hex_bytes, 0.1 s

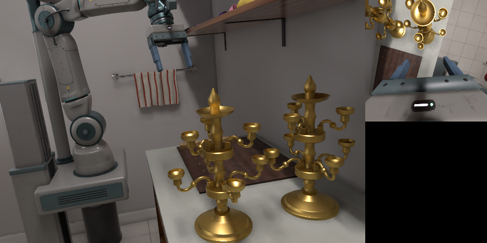R -27 37 874, 18 94 -30, -86 0 -51, 90. Base. Camera 479, -2 23 97, 100 10 0

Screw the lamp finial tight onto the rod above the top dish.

done
